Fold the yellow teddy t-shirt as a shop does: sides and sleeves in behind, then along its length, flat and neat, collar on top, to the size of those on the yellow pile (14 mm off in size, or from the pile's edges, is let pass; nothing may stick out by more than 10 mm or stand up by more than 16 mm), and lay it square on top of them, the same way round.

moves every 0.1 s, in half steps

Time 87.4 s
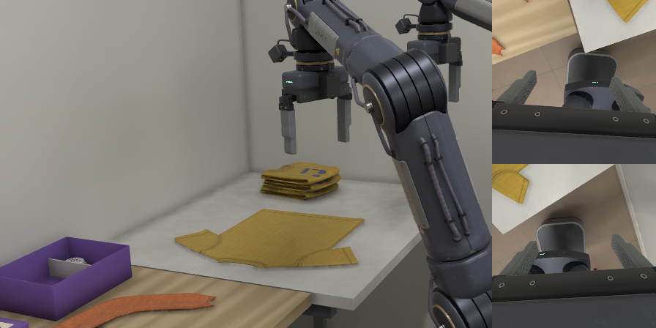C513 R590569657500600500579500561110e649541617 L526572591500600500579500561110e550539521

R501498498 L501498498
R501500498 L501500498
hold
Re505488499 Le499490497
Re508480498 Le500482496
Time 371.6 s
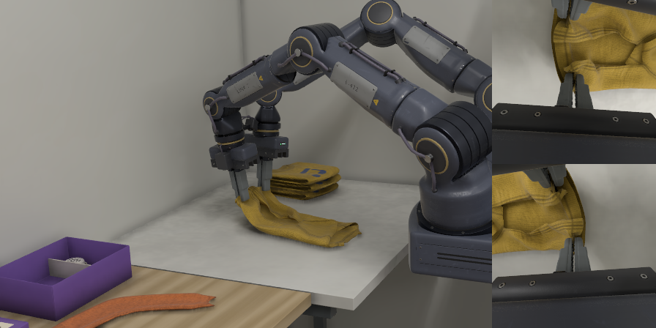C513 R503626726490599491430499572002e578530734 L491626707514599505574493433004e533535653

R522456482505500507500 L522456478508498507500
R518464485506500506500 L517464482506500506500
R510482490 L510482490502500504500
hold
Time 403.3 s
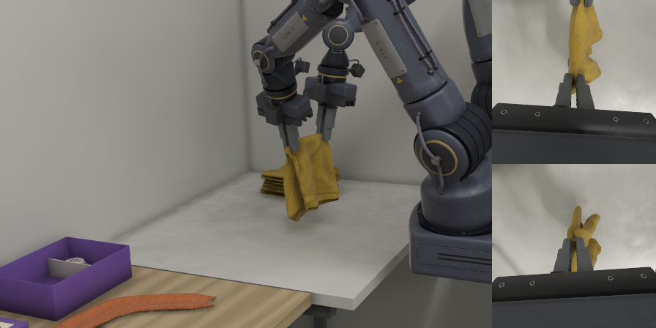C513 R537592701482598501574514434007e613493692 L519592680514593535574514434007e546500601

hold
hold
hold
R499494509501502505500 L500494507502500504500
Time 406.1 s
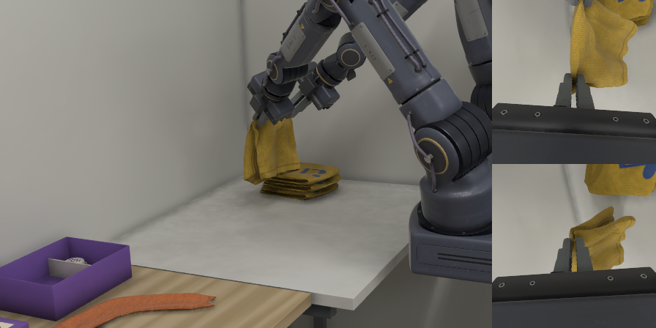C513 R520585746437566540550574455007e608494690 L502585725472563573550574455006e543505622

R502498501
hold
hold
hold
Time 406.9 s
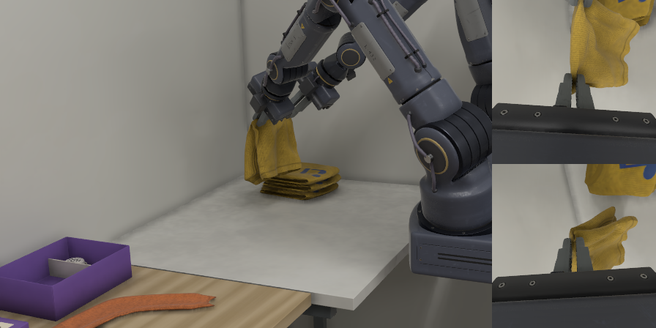C513 R520585746437566540550574455007e608494691 L502585725472563573550574455006e543505622

hold
hold
hold
hold
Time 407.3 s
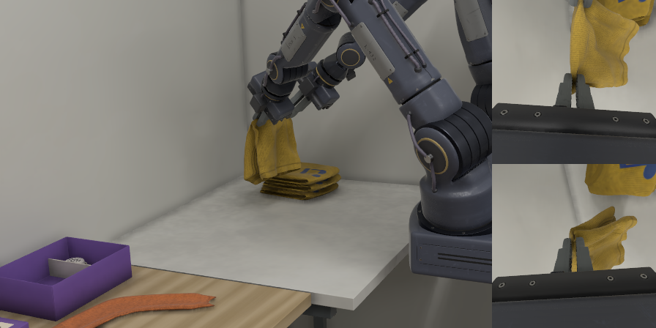C513 R520585746437566540550574455007e608494691 L502585725472563573550574455006e543505622

hold
hold
hold
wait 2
R499496513 L499498513
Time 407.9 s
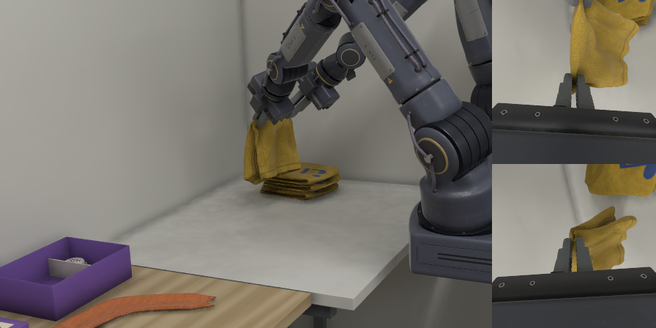C513 R520585746437566540550574455007e608494691 L502585725472563573550574455006e543505622

R496496530 L496498530502502501500
R495498545 L495498545
R495498553502500501500 L493496552
R494496561 L495496560
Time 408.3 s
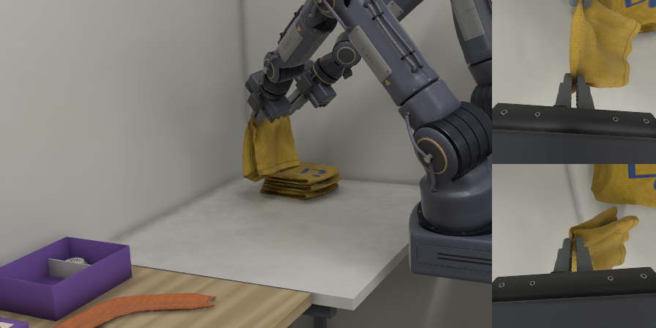C513 R519585754437566540550575455007e607495699 L501585734473562573550574455006e542508628

R492496565 L495498564501500503500
R492498569 L492498569
R492498574501500503500 L491496576
R490498577502500504500 L488498576503500502500e506540566
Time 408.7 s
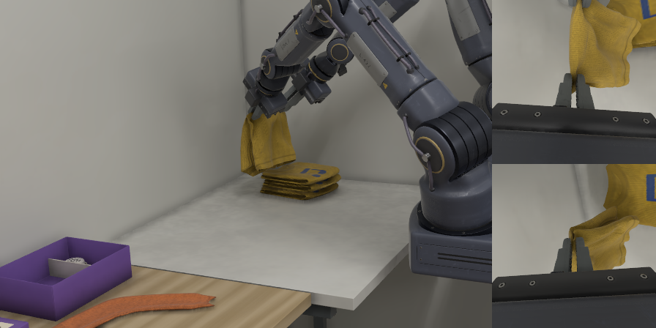C513 R517585769436566541549575456007e608498712 L499585749472562573549575455006e543514640

R488498581 L489498579e508546570
R486498580503500502500 L488498581504500505500e503554566
R486498584504500505500 L484498583504498505500
R486500580504500505500 L484500579504498505500
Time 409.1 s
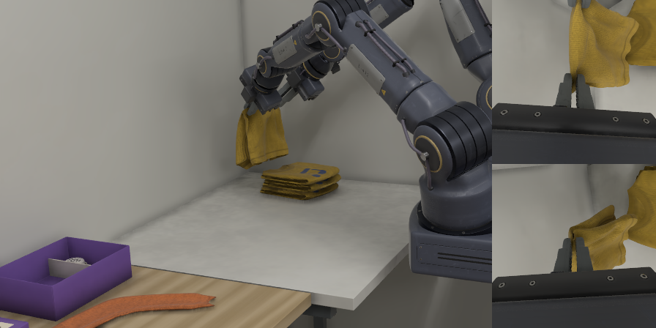C513 R514585786435563542548577457007e608504727 L496585766471560575547577457006e544525654

R488502572504500505500 L488500569504500505500
R493500552504500505500 L493500552504500505500
R499502538 L497502537
R503504527 L501504526503500502500
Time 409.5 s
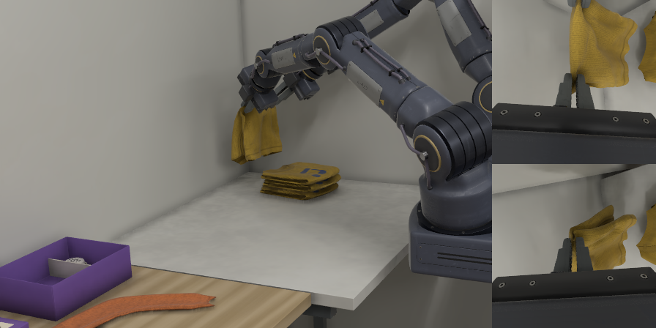C513 R512585799433561543546579459007e609510737 L494586779469558576546579458006e545537664

R504510521502500501500 L502508520503500502500
R503512515 L503512515
R503512511502500504500 L503512511
R503512506 L503512506501500503500
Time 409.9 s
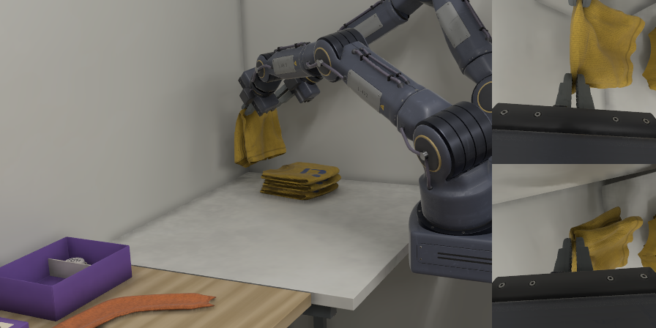C513 R513588803433560544545580460007e609513740 L495588783469557576545579459006e546543667

R502514504 L502512504
R500510500 L502510501502500501500
R501508498 L501508498
R501502498 L502504497
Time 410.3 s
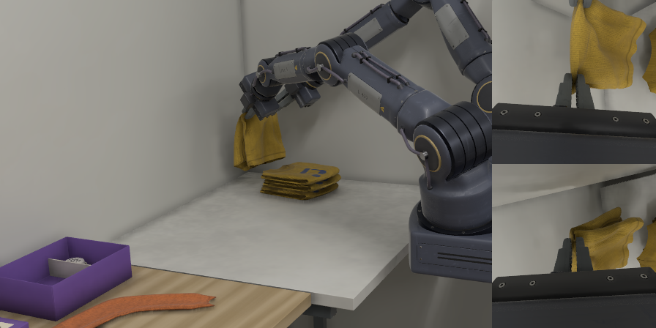C513 R513591804432559544544580460007e609514742 L495591784468556576544580460006e546545668

hold
R501498498
hold
hold
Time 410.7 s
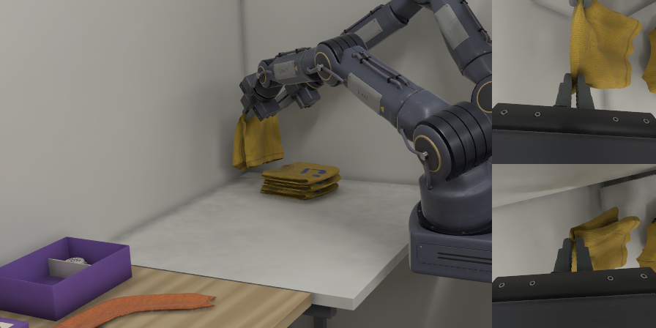C513 R513591804432559544544580460007e608514742 L495591784468556577544580460006e546545668

hold
R500496496
R500494496 L501496494
hold
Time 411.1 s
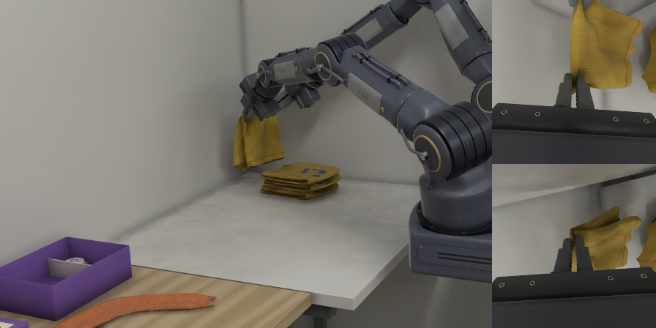C513 R513591804432559544544580460007e608514742 L495591784468556576544580460006e546544668

R500496496
hold
hold
hold
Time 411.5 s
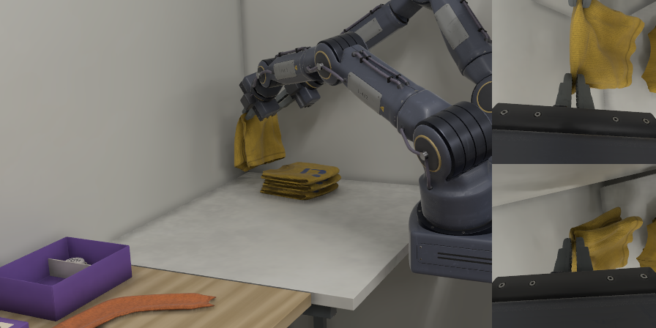C513 R513591804433559544544580460007e608514741 L495591784468556576544580460006e546544668

hold
hold
hold
hold
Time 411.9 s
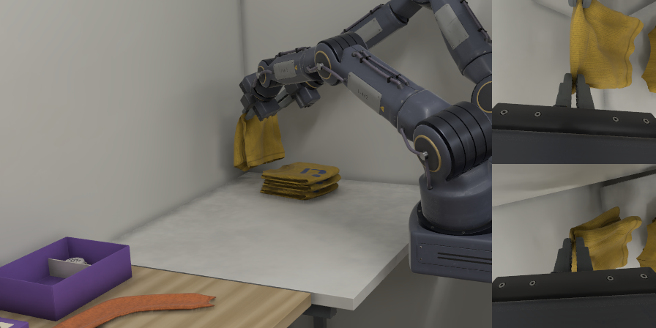C513 R513591804432559544544580460007e608514741 L495591784468556576544580460006e546544668

hold
hold
hold
hold
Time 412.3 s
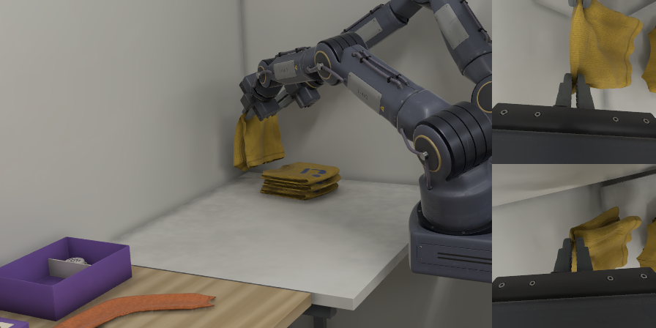C513 R513591804432559544544580460007e608514741 L495591784468556576544580460006e546544668

hold
hold
hold
hold
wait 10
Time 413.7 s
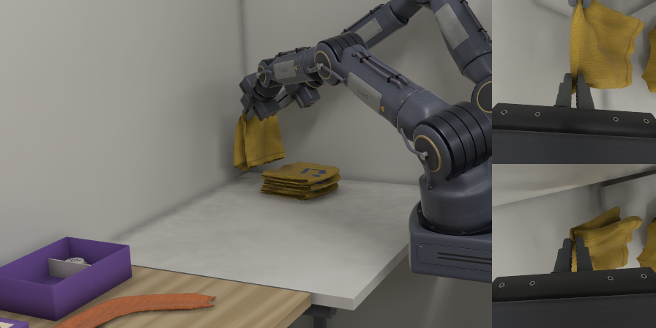C513 R513591804432559544544580460007e608514741 L495591784468556577544580460006e546544668

R501502498501500498500 L501502498
R501506498 L500506500
R501508498 L498508499
R501508498 L499508497
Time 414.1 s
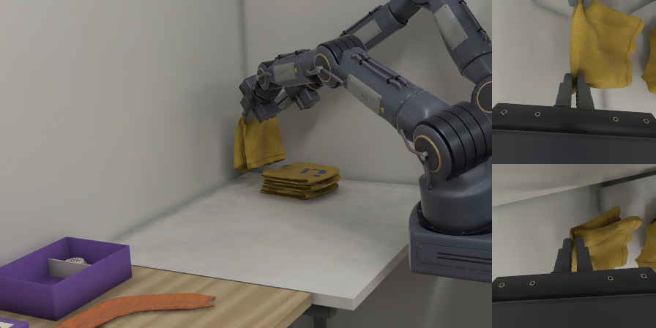C513 R513593804433560544545580460007e608514742 L495593784468556576544580460006e546545669

R502510497 L500508496
R502512497 L502510497
R502512497 L502510497
R501510498 L502512497
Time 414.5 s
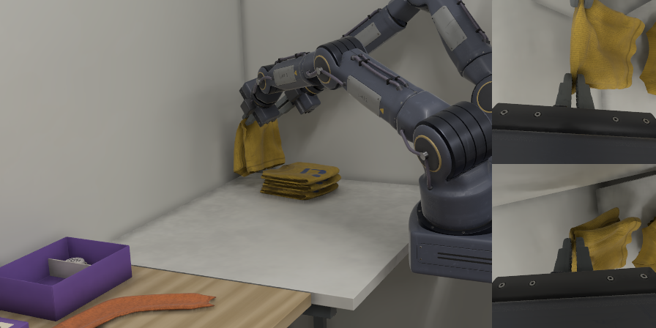C513 R513595804433560544545580460007e607515742 L495595784468556577544580460006e545546669

R501510498 L500512496
R502512497 L501512494
R504514493 L504512493
R505512491 L506512494
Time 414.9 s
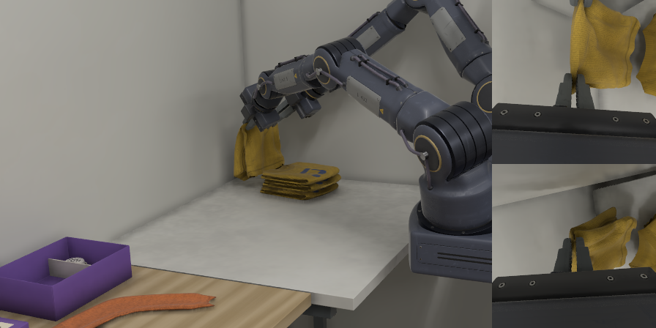C513 R513598804433560544545580460007e606516743 L495598784468556576544580460006e545547669

R507510492 L507510492
R508508491 L510508490
R514504487 L515504486501500498500
R520502481498500499500 L520502481499500497500
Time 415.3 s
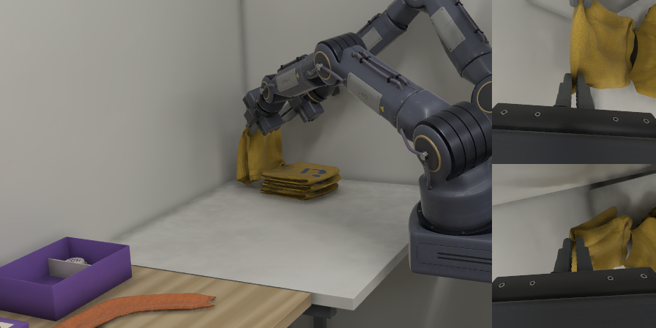C513 R515600802433560544545580460007e606516742 L497600782469556577545580460006e546544668

R527502477 L526502476
R529502473498500499500 L531502474498500499500
R529502473499500497500 L532504472498500499500
R528504475498500496500 L529504473497500498500
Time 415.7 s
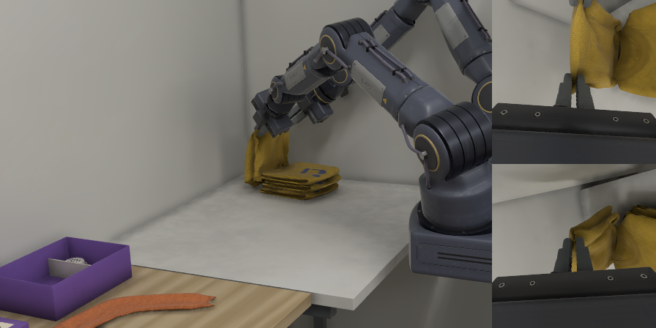C513 R521601797434562543546578459007e608513740 L503602777469558576546579459006e548537666

R528506475 L528506475498500496500
R529508473497500498500 L528506475498500496500
R529508473498500496500 L529508473
R528508475e501488487 L528508475499500497500
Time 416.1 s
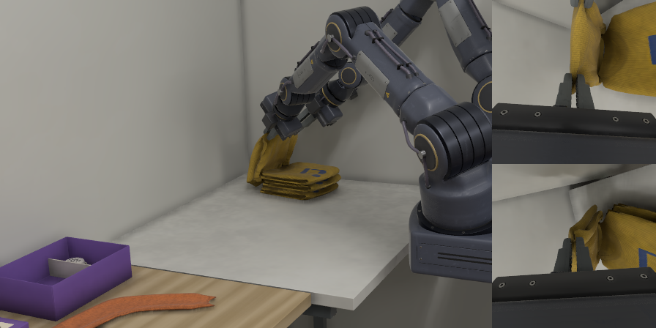C513 R527603792435564542548577457007e611510738 L509603772471559575547577457006e551531664

R525506477499500497500e501490487 L526510476498500496500
R522508478e502494492 L522508478
R522510478497500498500e503496495 L521508480498500499500
R521510480e502496497 L520510481498500499500
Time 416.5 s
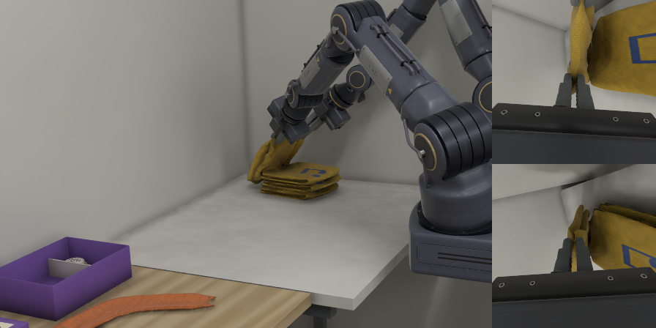C513 R532606788436565541549575456007e612508735 L513606768472561574549576456006e554527663

R517508482499500497500e502498497 L520510481
R516508484499500497500e501498498 L516508484498500499500
R513506485 L513506485
R511506488 L511506488499500497500
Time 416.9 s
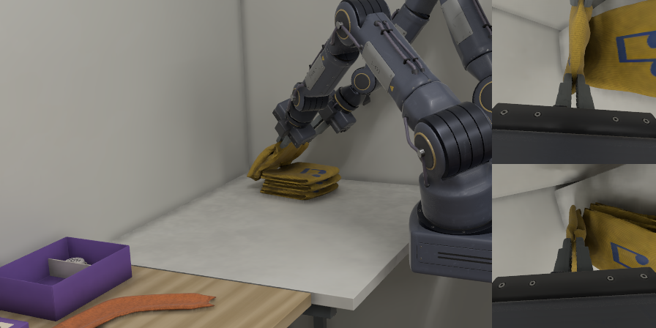C513 R535608785437566540550574456007e612507735 L516608765472562573549575455006e556526662

R507504492 L508504491
hold
hold
L501498498
hold
hold
L501498498
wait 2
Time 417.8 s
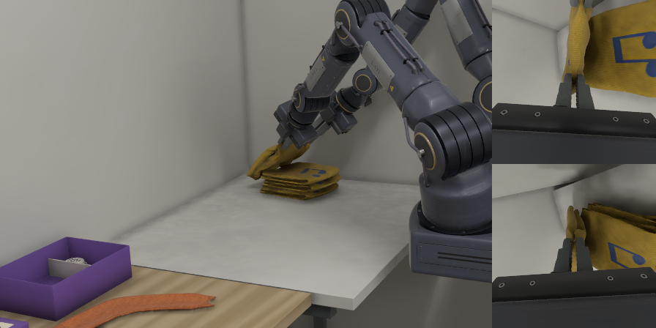C513 R535608785437566540550574456007e612507734 L517608765473563573550574455006e556525662

R506500494498500499500 L506502494
R511504488 L511506488499500502500
R518510485 L516508484
R519512483 L519510483
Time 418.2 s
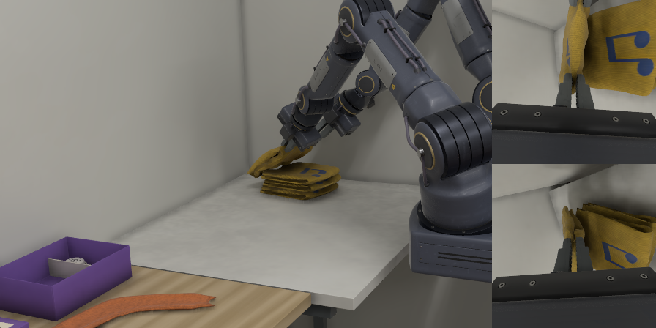C513 R538610783437567540550574455007e613507734 L519610763472563573550574455006e558524662

R520514481498500499500 L520514481499500497500
R518516480 L521518480
R521518480 L521518480
R522522478499500497500 L522520478498500499500
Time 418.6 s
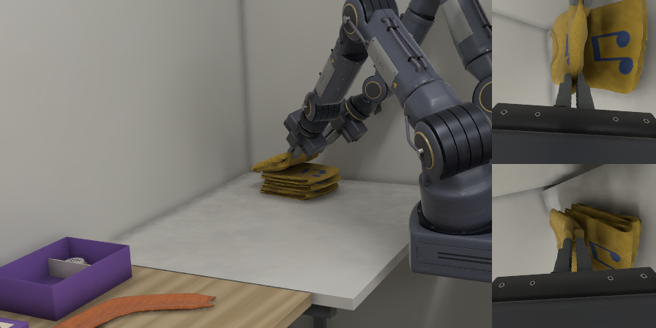C513 R542614779438568539551573454007e613507734 L523614759473563572550573455006e560523662

R522522478 L524520479
R521522480 L522522478498500499500
R520520481498500499500 L520522481498500499500
R517518482 L516520484499500497500
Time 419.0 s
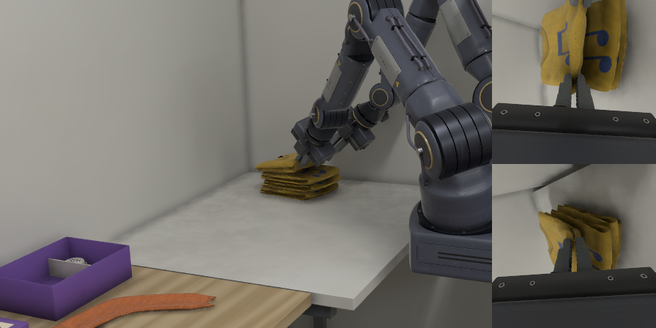C513 R546619776439569538552572453007e611508735 L528619755473565571551572454006e562523663

R513516485499500497500 L512518486499500497500
R511516488 L511516485
R510514490498500499500 L510514490498500499500
R509512492498500499500 L509510492
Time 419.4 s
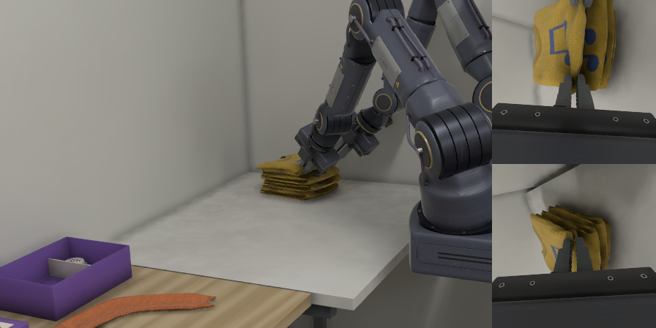C513 R548622774439570538552571453007e610509736 L530622753474566571552571453006e563524664

R506508494 L506508494
R503504495 L504506493
R503502495 L503504495
hold
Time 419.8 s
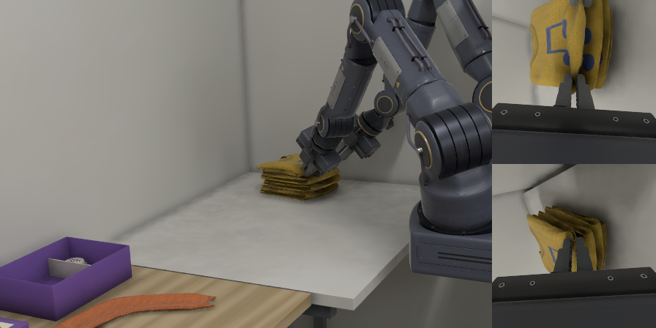C513 R549624773440570538553571453007e609509736 L530624753474566571552571453006e563524664

hold
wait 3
R501498498 L504498498499500497500
R503498499
R504496500 L505498499
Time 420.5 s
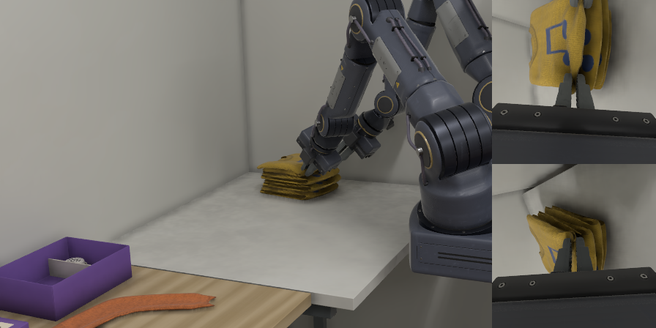C513 R549624773440570538553571453007e609509737 L531623753475566571553571453006e563524664

R505496499500500500507 L505498499500500500508
R503496499 L503496499
R497494501500500500515 L497494501500500500516
R496492502 L496492502
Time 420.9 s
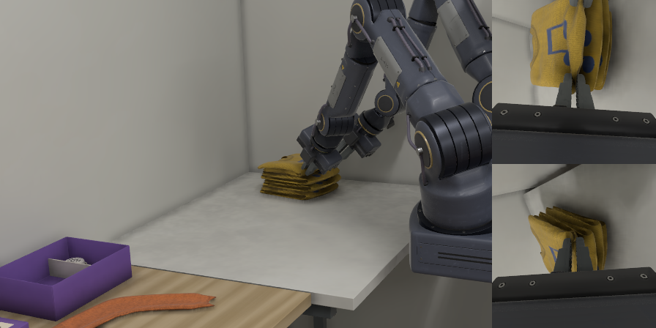C513 R549623774440570538553571453011e610509737 L531623753475566571553571453006e564524664

R496490502500500500523 L496492502500500500524
R496490502 L496492502
R496494500 L495490501
R496494500 L497492501
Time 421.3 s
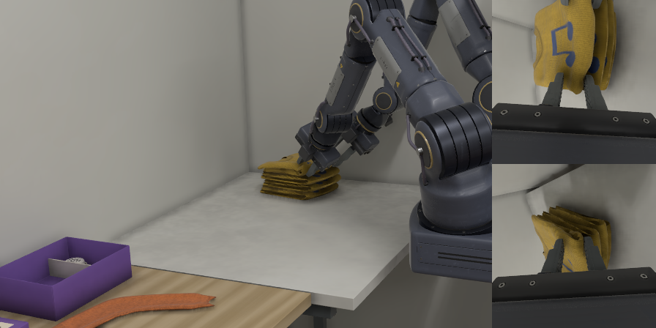C513 R548622774440570537553570453030e611509736 L530622754475566571553571453030e563524664

hold
hold
R502498497
R506498494 L503498495
R509496492 L508496491
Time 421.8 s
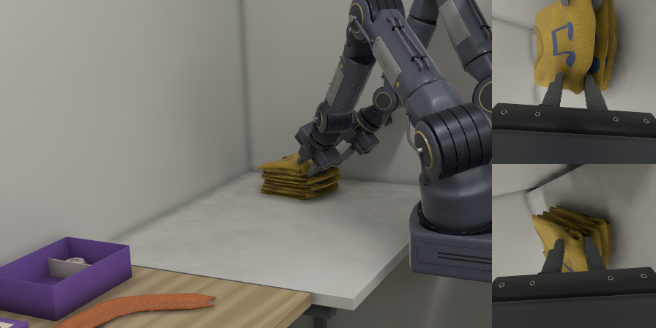C513 R548621774440570537553571453030e611508736 L530622754475566571553571453030e563524664

R511496488 L512496486
R513496485e501494491 L515494486
R516494484e502492489 L516494484
R517492482 L517492482
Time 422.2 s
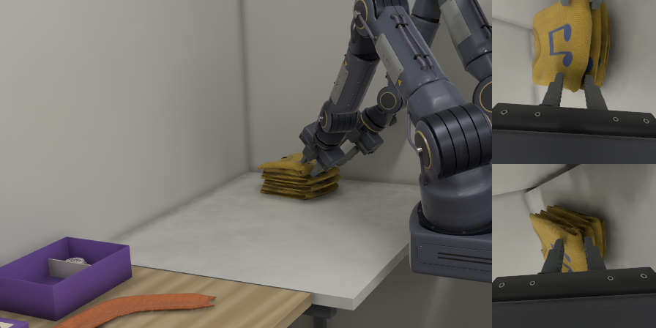C513 R551621772440570538553571453030e612507734 L533621752475566571553571453030e565522663

R520492481 L520492481
R520490481 L522490482
R520482481 L520484481
R518478480 L518478480
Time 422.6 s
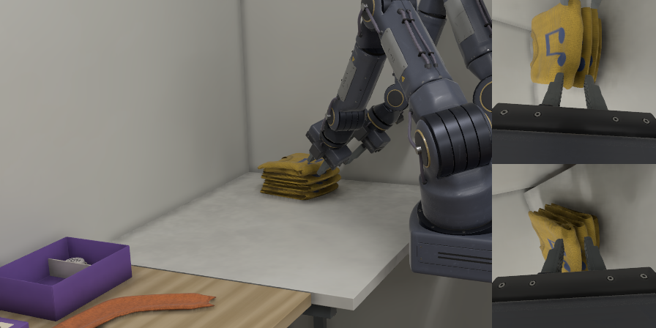C513 R555619768440570538553571452030e615505732 L537619748475566571553571453030e569518661

R512484486 L512484486
hold
hold
hold
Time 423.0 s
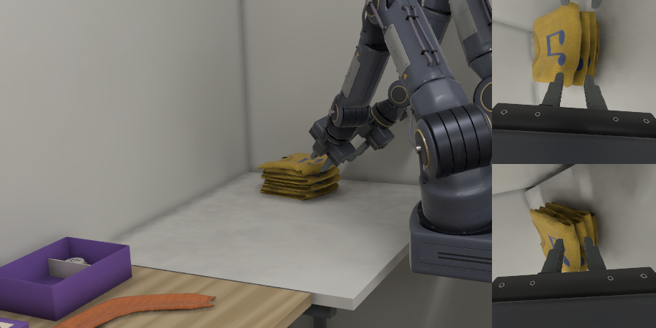C513 R556617767440570538553571453030e618503731 L538617747475566571553571453030e570517660

R502492497 L500494493498502499500
R503488495501500498503 L496490486499502497503
R504484493 L493488480499500497500
R502482492498500499507 L491488476498500496506
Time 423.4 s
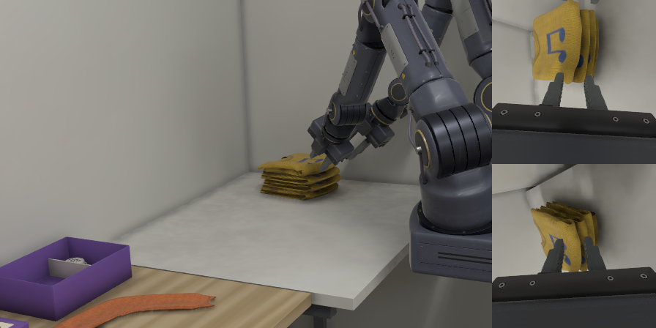C513 R556615766440571538553570453030e619502729 L537616744476567570554569452030e568515657

R501480494497500498500 L488488472496500495500
R500478493496500495512 L483488469497502494506
R498476492497500494500 L481490466495502493500
R496474491495500493508 L475490463493500492507
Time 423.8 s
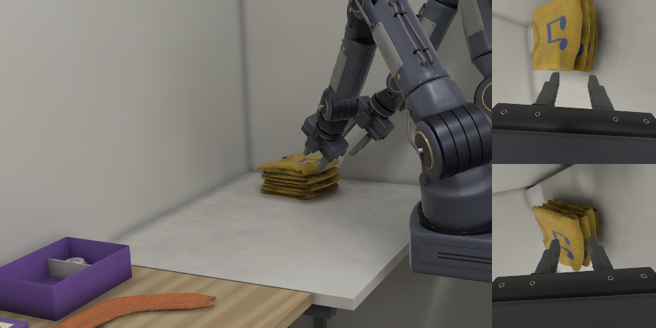C513 R556611765442573536555567451042e623499726 L534614739479570568556566449042e560512651

R493474492492500493500 L470494460493502489500
R491472492493500492511 L463496456492502486512
R481468493493500489500 L453498450492502486500
R471466495492502486513 L449498448491502483513
